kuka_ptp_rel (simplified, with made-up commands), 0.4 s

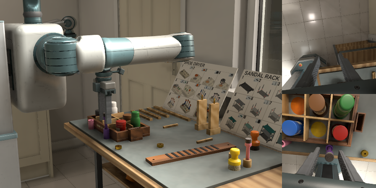R joints 91 8 -100 134 -96 82 -51, 332 23 98, 0 0 -100, -5 -100 0, 54. L joints 110 93 -96 123 -83 103 -59, 385 531 224, 0 0 -100, 100 0 0, 54. Torso joints 680. Base. Camera -323 -1366 541, 50 84 -22, 86 -52 -1

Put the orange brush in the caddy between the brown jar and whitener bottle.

R: PTP_REL {A1 3.77, A2 0.96, A3 4.49, A4 0.44, A5 6.20, A6 1.09, A7 -1.10}
